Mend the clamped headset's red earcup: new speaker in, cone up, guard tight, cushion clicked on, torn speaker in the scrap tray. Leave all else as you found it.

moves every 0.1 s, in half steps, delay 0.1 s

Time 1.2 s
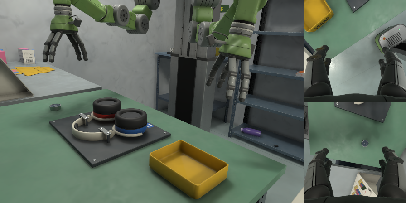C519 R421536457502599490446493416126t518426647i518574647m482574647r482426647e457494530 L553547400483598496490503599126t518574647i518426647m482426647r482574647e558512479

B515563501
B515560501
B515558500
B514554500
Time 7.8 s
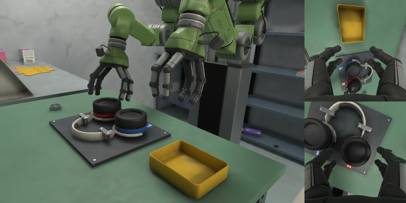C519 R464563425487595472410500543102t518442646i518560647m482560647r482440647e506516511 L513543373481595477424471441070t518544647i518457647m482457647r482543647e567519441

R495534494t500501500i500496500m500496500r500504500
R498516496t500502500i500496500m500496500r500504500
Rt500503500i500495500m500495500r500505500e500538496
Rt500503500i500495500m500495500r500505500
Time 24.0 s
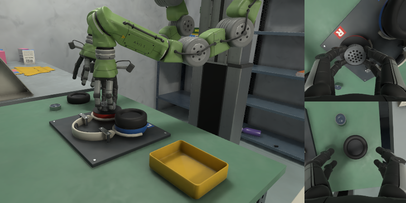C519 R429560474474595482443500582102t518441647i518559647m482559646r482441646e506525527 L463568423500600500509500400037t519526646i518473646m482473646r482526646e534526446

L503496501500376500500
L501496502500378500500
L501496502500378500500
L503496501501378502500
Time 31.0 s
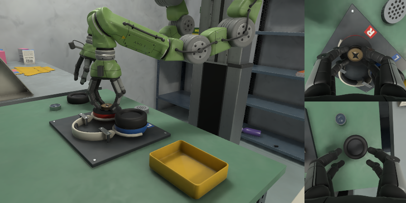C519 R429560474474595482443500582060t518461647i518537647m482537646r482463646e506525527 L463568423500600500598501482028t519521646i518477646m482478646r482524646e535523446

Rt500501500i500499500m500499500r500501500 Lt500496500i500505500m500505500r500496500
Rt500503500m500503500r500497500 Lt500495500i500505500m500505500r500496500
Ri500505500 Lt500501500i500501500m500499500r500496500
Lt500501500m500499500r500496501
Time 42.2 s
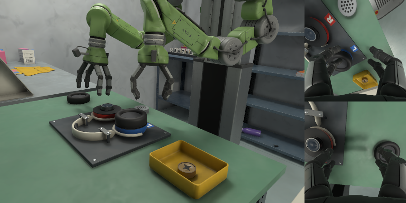C519 R442562453486598487426498567114t518435647i518565647m482566647r482434647e501522517 L498556421499600494599502510069t518543647i518457647m482457647r482543646e564524453

R443512586490528511500e512518530 L469522608511480499500e499484521
R446512583489526510500 L473540597509486500500e502496519
R455510570491522509500e510514522 L478550575507492501500e500514513
R465508556493516508500 L484552554
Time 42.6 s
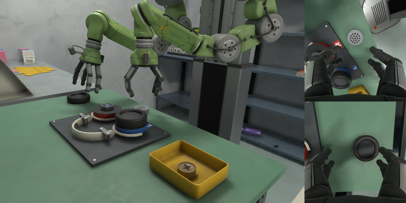C519 R431565470477596483440500580116t518434647i518566647m482566647r482434647e504527525 L492563441501600499598500521069t518543647i518457647m482457647r482543646e563524457

R480500532496510506500 L491532528
L499514512
R501500502 L500500500501498502500
L502498499
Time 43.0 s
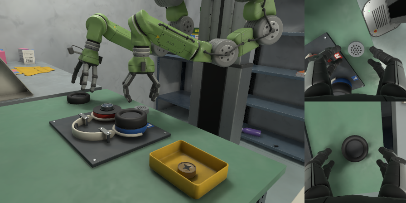C519 R428565474474595482443500582116t518434647i518566647m482566647r482434647e505528527 L490568445500600500598500521069t518543647i518457647m482457647r482543646e563527457

hold
R503498501
L503500501
hold
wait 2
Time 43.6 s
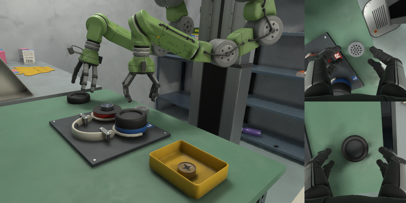C519 R428565474474595482443500582116t518434647i518566647m482566647r482434647e505528527 L490568445500600500598500522069t518543647i518457647m482457647r482543646e563527457

R496518495t500505500i500495500m500496500r500504500 L504516500t500495500i500504500m500504500r500495500
R491538491m500495500r500505500 L506534499i500505500m500505500
R488550488t500505500i500495500m500495500r500505500 L506542499t500495500m500505500r500495500
R488546488i500495500m500495500r500505500 L504538500t500495500i500505500m500505500r500495500
R489538492t500502500i500495500m500495500r500505500 L503532501t500495500i500505500m500505500r500495500
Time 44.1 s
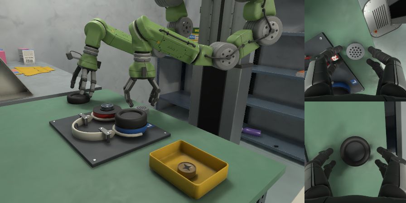C519 R426573472474595482443500582105t518439647i518561647m482561647r482439647e504530526 L491574445500600500598500522060t518538647i518461647m482462647r482538646e565531458

R494524496i500495500m500495500r500505500 L503522501t500495500i500505500m500505500r500495500
R497510499t500503500i500495500m500495500r500505500 L503512501t500495500i500505500m500505500r500495500
Rt500503500i500495500m500495500r500505500 Lt500495500i500505500m500505500r500495500
R503502501t500504500i500495500m500495500r500506500 Lt500495500i500505500m500505500r500495500
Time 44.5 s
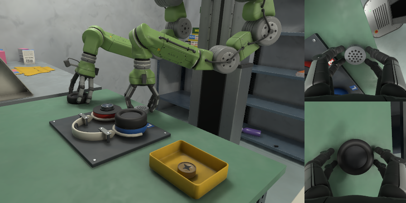C519 R424577471474595482443500582098t518441647i518555647m482556647r482443646e503531525 L491578445500600500598500522050t518532647i518466647m482467647r482533646e565533458

Rt500504500i500495500m500495500r500506500 Lt500495500i500505500m500505500r500495500
Rt500504500i500495500m500494500r500506500 Lt500495500i500505500m500505500r500495500
Rt500503500i500495500m500494500r500506500 Lt500500499i500506500m500500499r500495500
Rt500503500i500495500m500494500r500507501 Lt500496499i500505499m500505499r500496499
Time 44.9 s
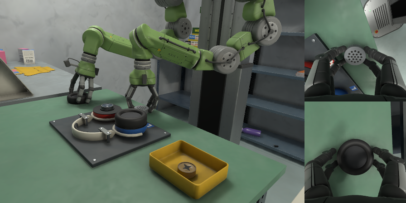C519 R424577471474595482443500582087t518446647i518550646m482552646r482447646e503531525 L491578445500600500598500522041t518527647i518471647m482470647r482528647e565533458

Rt500503500i500495500m500494501r500507501 Lt500489497i500515496m500516496r500487497
Rt500504500i500499500m500494501r500502501 Lt500483495i500523492m500525493r500478493
Rt500501500i500498500m500497500r500504500 Lt500482494i500526491m500526491r500475491
Rt500508500i500487499m500487499r500514500 Li500525491
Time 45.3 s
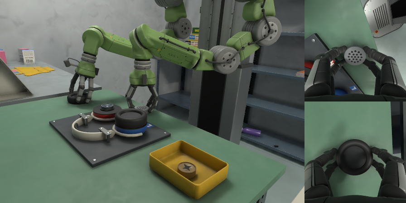C519 R424577471474595482443500582082t518449647i518547646m482548646r482449646e503531525 L491578445500600500598500522037t519526646i518473647m482473646r482527646e565533458

Rt500515500i500476498m500476498r500525499
Rt500519499i500471496m500471496r500531497 Lm500524492
Ri500473496m500473497 L501496502
L501492502
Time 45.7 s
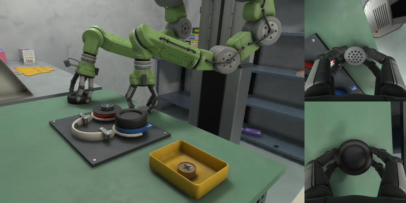C519 R424577471474595482443500582078t519451647i518545646m482546646r482450646e503531525 L491578445500600500598500522036t519526646i518473646m482473646r482526646e565533458

Rr500529497 L503480501
L502460499
R504500503 L496438497500498500500
R504496503e503502501 L487420491500492500500e477446493
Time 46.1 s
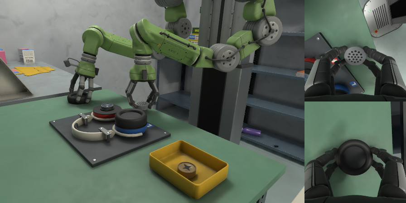C519 R424577471474595482443500582078t519451647i518545646m482546646r482450646e503531525 L491571444500600500597500522036t519526646i518473646m482473646r482526646e564529457

R503484501 L475422481500484500500
R500466500 L458446467500474500500
R501450502 L446478457500466500500
R500434500 L439492451500462500500
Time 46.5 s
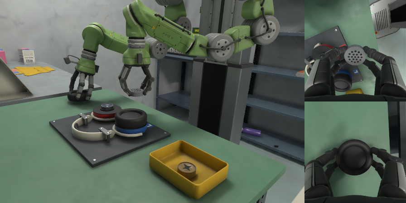C519 R424571471474595482443500582078t519451647i518545646m482546646r482450646e503530525 L483560438500600500592500538036t519526646i518473646m482473646r482526646e554521454

R502432499 L440498453500462500500
R502440499 L440498453500462500500
R503456501 L444500456499464503500
R503476501 L449502458499466503500
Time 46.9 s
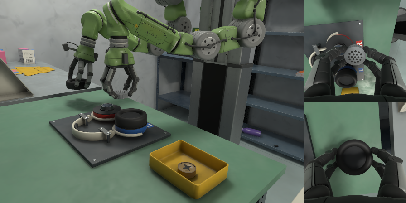C519 R424560471474595482443500582078t519451647i518545646m482546646r482450646e501526524 L470560428501600501579499561036t519526646i518473646m482473646r482526646e541520449

L457510465499470503500
L471520476499480503500
L485524487498490501500
L496514495498496501500
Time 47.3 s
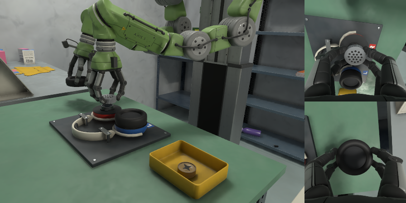C519 R424559471474595482443500582078t519451647i518545646m482546646r482450646e501525524 L464563423500600501569499572036t519526646i518473646m482473646r482526646e535520446

hold
hold
L503498501501500502500
hold
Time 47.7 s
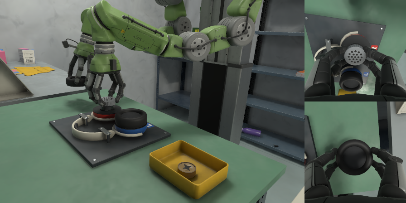C519 R424559471474595482443500582078t519451647i518545646m482546646r482450646e501525524 L463564423500600500568500573036t519526646i518473646m482473646r482526646e534521446

hold
L503508501t499481494i501526490m501526491r501473490
L503516501t499480493i501528489m501528490r501472489
L504520503i501529489r501471489
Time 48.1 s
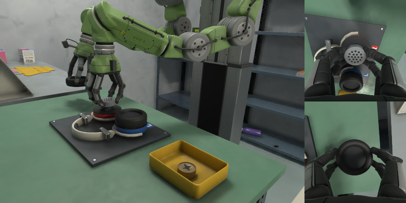C519 R424559471474595482443500582078t519451647i518545646m482546646r482450646e501525524 L463566423500600500568500573036t519525646i518474646m482473646r482526646e535522446

L503514501i501529489m501528489r501471489
L503512501
L502506499500508500500
L504504498500546500500
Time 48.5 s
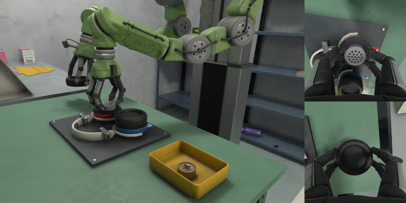C519 R424559471474595482443500582078t519451647i518545646m482546646r482450646e501525524 L463568423500600500570500572036t519526646i518474646m482474646r482526646e535523446

L503504496500590500500
L503504496498614501500
L504504498498620501500
L504504498500620500500i501528489m501527490r501471488
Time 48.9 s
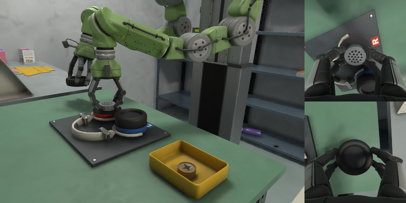C519 R424559471474595482443500582078t519451647i518545646m482546646r482450646e501525524 L463568423500600500598500520036t519526646i518474646m482474646r482526646e535522446

Ri501473496m501473496r501530497 L501504497500620500500
L503504496500620500500
L503502496498620501500
L501502497498620501500
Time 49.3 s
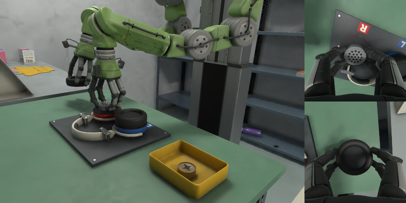C519 R424559471474595482443500582078t519451647i518545646m482546646r482450646e501525524 L463568423500600501574501433036t519525646i518474646m482474646r482526646e536518446

L501502497498622501500
L501502497500620500500
L501502497500620500500
L501502497498622501500i501529489m501527490r501472489
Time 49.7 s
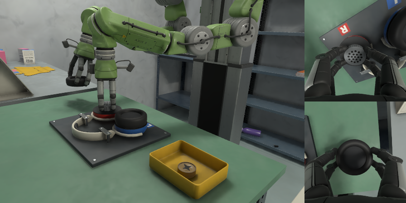C519 R424559471474595482443500582078t519451647i518545646m482546646r482450646e501525524 L463568423500600501500501400036t519525646i518473646m482474646r482526646e536515446

L502502499498620501500
L502502499498620501500
L502502499500620500500
L504502498500620500500
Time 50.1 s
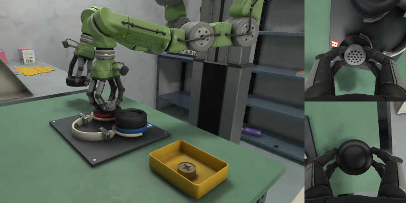C519 R424559471474595482443500582078t519451647i518545646m482546646r482450646e501525524 L463568423500600500433500426036t519525646i518473646m482473646r482526646e536513446

L504502498500620500500
L504502498499620503500
Re499502498 L504502498499620503500e502476499
Ri501473496m501473496r501530497 L504502498500620500500
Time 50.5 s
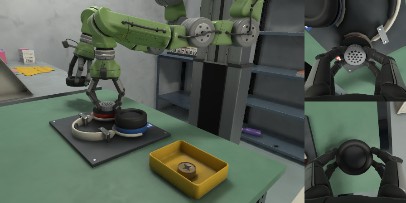C519 R424559471474595482443500582078t519451647i518545646m482546646r482450646e501525524 L463568423500600500401500511036t519525646i518474646m482474646r482526646e537508446

Ri501473496m501473496r501530497 L501502497500620500500e497492499
Ri501473496m501473496r501530497 L504502498500620500500
Ri501473496m501473496r501530497 L504502498501620502500e500504500
Rt499518499i501473496m501473496r501530497e500492500 L503502496500620500500e501504497
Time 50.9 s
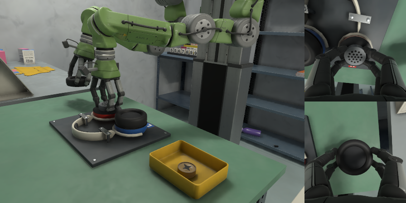C519 R424559471474595482443500582078t519451647i518545646m482546646r482450646e500526523 L463568423500600500433500574036t519525646i518474646m482474646r482526646e537507446

Ri501473496m501473496r501530497 L503502496500614500500i501529489m501527490r501472489
Ri501473496m501473496r501530497 L503502496500574500500i501528489m501527490r501472489
Ri501473496m501473496r501529497 Li501528489m501527490r501472489
Ri501473496m501473496r501529497 L503502496500506500500i501529489m501527490r501472489
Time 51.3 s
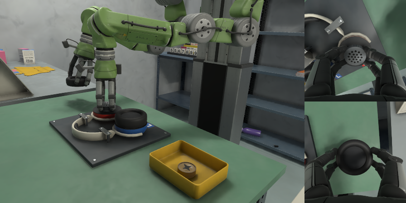C519 R424559471474595482443500582078t519451647i518545646m482546646r482450646e501525524 L463568423500600500491500600036t519525646i518474646m482474646r482526646e537506446

Ri501473496m501473496r501529497 Li501528489m501527491r501472489
Ri501473496m501473496r502530497 Li501528489m501527491r501471489
Ri502473496m502473496r502530497 L502498499i501528490m501527491r501471489
Ri502473496m502473496r502529497 Li501528490m501527491r501471489
Ri502473496m502473496r502529497 Li501528489m501527490r501472489
Ri502473496m502473496r502529497 Li501528489m501527490r501472489
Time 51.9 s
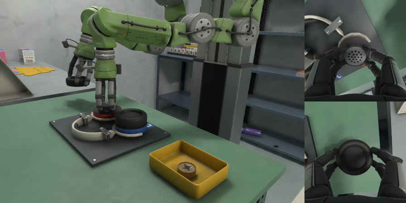C519 R424559471474595482443500582078t519451647i518545646m482546646r482450646e501525523 L463568423500600500492500600036t519525646i518474646m482474646r482526646e537506446

Ri502473496m502473496r502530497 L503498501i501528489m501527490r501471488
Ri502473496m502473496r502530497 Li501528489m501527490r501471488
Ri502473496m502473496r502529497 Li501529489m501527490r501472489
Ri502473496m502473496r502529497 Li501529489m501527490r501472489
Ri502473496m502473496r502529497 Li501527490m501526491r501473489
Ri502473496m502473496r502530497 L502500499500498500500t500491497i501514496m501513497r501486496
Ri502473496m502473496r502530497 L503502496500496500500t500501500i500500501m500500501r500500501
Ri502473496m502473496r502529497 L503502496501494502500i500499500m500499500r500501500
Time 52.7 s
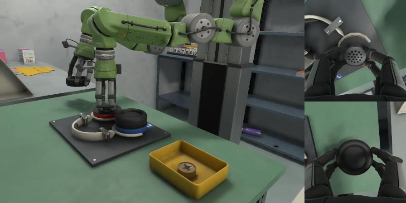C519 R424559471474595482443500582078t519451647i518545646m482546646r482450646e501525524 L463568423500600500491500600037t519526646i518473646m482473646r482526646e537506446

Ri502473496m502473496r502529497 Lt500501500i500498500m500498500r500501500
Ri502473496m502473496r502529497 L502500499t500501500i500498500m500498500r500501500
Ri502473496m502473496r502529497 L502498499t500502500i500497500m500497500r500502500
Ri502473496m502473496r502530497 L502498499500474500500t500507500i500493500m500492500r500507500
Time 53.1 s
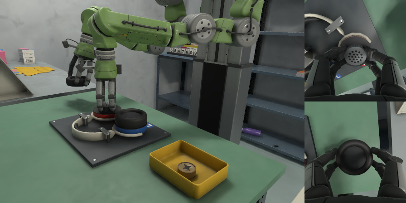C519 R424559471474595482443500582078t519451647i518545646m482546646r482450646e501525524 L463568423500600501489499599042t519529646i518471646m482471646r482529646e537507446

Ri502473496m502473496r502530497 L502498499500434500500t500508500i500494500m500493500r500508500
Ri502473496m502473496r502529497 L503498501500402500500t500505500m500496500
Ri502473496m502473496r502529497 L503498501500392500500r500502500
Ri502473496m502473496r502529497 L503498501500392500500t500499500
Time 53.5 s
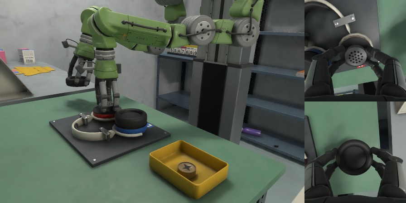C519 R424559471474595482443500582078t519451647i518545646m482546646r482450646e501525524 L463568423500600500452499588055t519536646i518465646m482465646r482536647e537508446

Ri502473496m502473496r502529497 L503498501500392500500r500499500
Ri502473496m502473496r502529497 L502498499500392500500
Ri502473496m502473496r502529497 L503500501500392500500
Ri502473496m502473496r502530497 L503500501500392500500
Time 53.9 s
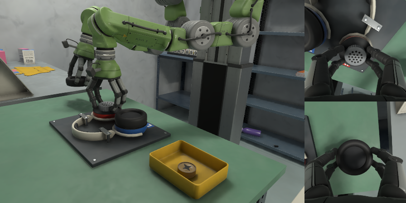C519 R424559471474595482443500582078t519451647i518545646m482546646r482450646e501525524 L463568423500600500405500530054t519535646i518465646m482465646r482536647e537512446

Ri502473496m502473496r502529497 L503500501502392499500
Ri502473496m502473496r502529497 L503498501502392499500
Ri502473496m502473496r502529497 L502498499500392500500
Ri502473496m502473496r502529497 L502498499500392500500
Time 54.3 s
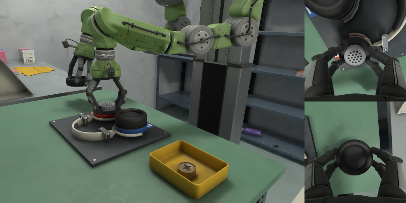C519 R424559471474595482443500582078t519451647i518545646m482546646r482450646e501525524 L463568423500600500415500447054t519535646i518465646m482465646r482536647e536517446

Ri502473496m502473496r502529497 L503498501500392500500
Ri502473496m502473496r502529497 L503500501500392500500
Ri502473496m502473496r502529497 L503500501500392500500
Ri502473496m502473496r502529497 L502498499500392500500e495506498
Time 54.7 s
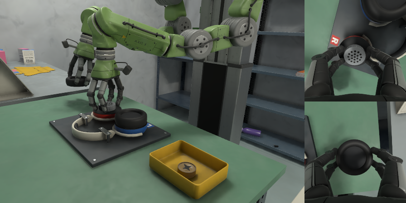C519 R424559471474595482443500582078t519451647i518545646m482546646r482450646e501525524 L463568423500600500475500403054t519535646i518465646m482465646r482536647e536520446

Ri502473496m502473496r502529497 L502498499500392500500
Ri502473496m502473496r502529497 L503500501502392499500
Ri502473496m502473496r502529497 L503500501502392499500
Ri502473496m502473496r502529497 L503498501500392500500
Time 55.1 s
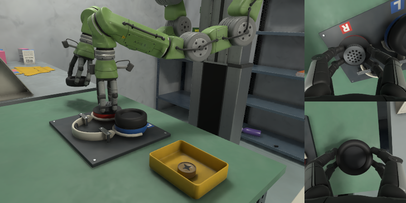C519 R424559471474595482443500582078t519451647i518545646m482546646r482450646e501525524 L463568423500600500549500413054t519535646i518465646m482465646r482536647e535522446

Ri502473496m502473496r502529497 L503498501500392500500
Ri502473496m502473496r502529497 L503498501500418500500
Ri502473496m502473496r502529497 L502498499500458500500
Ri502473496m502473496r502529497
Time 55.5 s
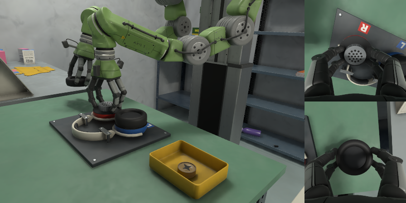C519 R424559471474595482443500582078t519451647i518545646m482546646r482450646e501525524 L463568423500600500592500460054t519535646i518465646m482465646r482536647e535524446

Ri502473496m502473496r502529497
Ri502473496m502473496r502529497
Ri502473496m502473496r502529497
Ri502473496m502473496r502529497
Ri502473496m502473496r502529497
Ri502473496m502473496r502529497
Ri502473496m502473496r502529497
Ri502473496m502473496r502529497
Ri502473496m502473496r502529497 L503498501500498500500t500495500i500505500m500505500r500495500
Ri502473496m502473496r502529497 L503498501500496500500
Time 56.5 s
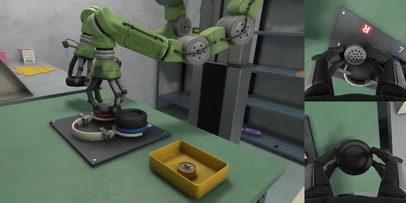C519 R424559471474595482443500582078t519451647i518545646m482546646r482450646e501525524 L463568423500600500592500461054t519535646i518465646m482465646r482536647e535524446

Ri502473496m502473496r502529497 L503498501500496500500t500495500i500505500m500505500r500495500
Ri502473496m502473496r502529497 Lt500495500i500505500m500505500r500495500
Ri502473496m502473496r502529497 Lt500495500i500505500m500505500r500495500
Ri502473496m502473496r502529497 Lt500498500i500501500m500505500r500495500
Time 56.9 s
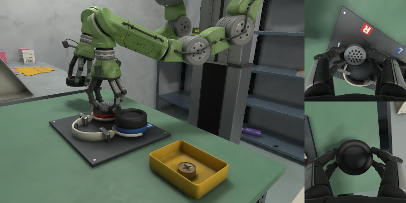C519 R424559471474595482443500582078t519451647i518545646m482546646r482450646e501525524 L463568423500600500593500463043t519529647i518470647m482471646r482530647e535524446

Ri502473496m502473496r502529497 Lt500501500i500499500m500499500r500495500
Ri502473496m502473496r502529497 Lt500495499i500507499m500506499r500494499
Ri502473496m502473496r502529497 Lt500486496i500520495m500518495r500483495
Ri502473496m502473496r502529497 Lt500479493i500530489m500529489r500473490
Ri502473496m502473496r502529497 L502498499499526503500t500482494i500527490m500526491r500475491
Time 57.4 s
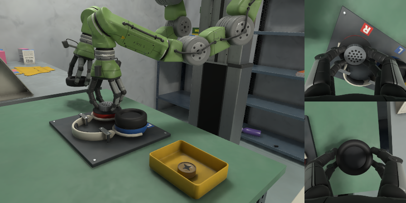C519 R424559471474595482443500582078t519451647i518545646m482546646r482450646e501525524 L463568423500600500593500463039t519527646i518472647m482474646r482526646e535524446

Ri502473496m502473496r502529497 L502498499499568503500t499485496i500522493m500520494r500481494
Ri502473496m502473496r502529497 L504498500500598500500m500519494
Ri502473496m502473496r502529497 L504498498500608500500t499483495i500525492m500522492r500478492
Ri502473496m502473496r502529497 L502498499500608500500t499482494i500528490m500526491r500475491
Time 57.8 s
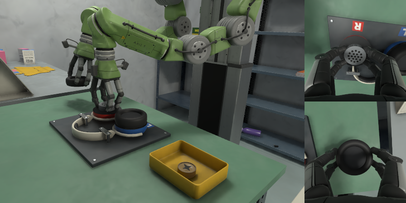C519 R424559471474595482443500582078t519451647i518545646m482546646r482450646e501525524 L463568423500600500557500418039t519527646i518472646m482474646r482526646e535523446

Ri502473496m502473496r502529497 L504496500500608500500t499479493i500531488m500528489r500472489
Ri502473496m502473496r502529497 L504496500498608501500r500473489
Ri502473496m502473496r502529497 L504498498501610502500t499480493m500529489
Ri502473496m502473496r502529497 L504496498501610502500i500530489
